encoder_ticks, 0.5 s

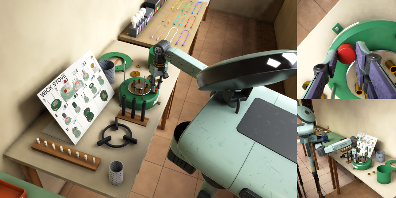R joints 91 99 -80 94 -81 100 -150, 610 -366 119, 0 0 -100, 43 90 0, 28. Torso joints 618. Base. Camera 93 538 959, 39 -63 -67, -80 -60 10
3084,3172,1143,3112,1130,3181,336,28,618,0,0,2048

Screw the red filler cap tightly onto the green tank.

3086,3161,1132,3120,1119,3170,338,0,618,0,0,2048
